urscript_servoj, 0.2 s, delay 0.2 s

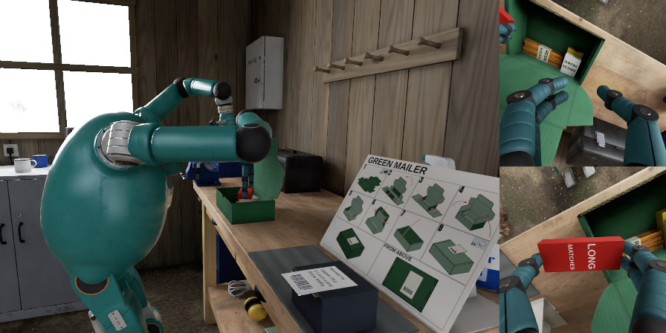R joints 91 53 -59 115 95 -100 13, 399 -107 125, 0 -1 -100, 36 93 -1, 105, tips 0 -63 145, 12 59 147, -12 59 147. L joints 136 68 -98 116 116 -78 3, 406 133 238, 15 -2 -99, -38 92 -8, 39, tips 0 29 145, 12 -28 146, -12 -28 147. Torso joints 468. Base. Camera 92 -1129 375, 29 94 -16, 96 -29 1
servoj([1.5870, 0.9218, -1.0339, 1.9996, 1.6596, -1.7394, 0.2249]) # right
rq_move(43) # right
set_thumb([0.000, -0.063, 0.145]) # right
set_index([0.012, 0.059, 0.147]) # right
set_middle([-0.012, 0.059, 0.147]) # right
servoj([2.3699, 1.1878, -1.7087, 2.0295, 2.0191, -1.3545, 0.0573]) # left
rq_move(176) # left
set_thumb([0.000, 0.029, 0.145]) # left
set_index([0.012, -0.028, 0.146]) # left
set_middle([-0.012, -0.028, 0.147]) # left
set_torso([0.468])
set_base([0.000, 0.000, 0.0000])

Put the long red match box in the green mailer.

servoj([1.6951, 0.6144, -1.0966, 1.8253, 1.6156, -1.7285, 0.0510]) # right
rq_move(73) # right
set_thumb([0.000, -0.055, 0.146]) # right
set_index([0.012, 0.053, 0.148]) # right
set_middle([-0.012, 0.052, 0.148]) # right
servoj([2.2454, 1.3141, -1.6154, 1.8983, 2.0021, -1.3504, -0.8550]) # left
rq_move(174) # left
set_index([0.012, -0.027, 0.146]) # left
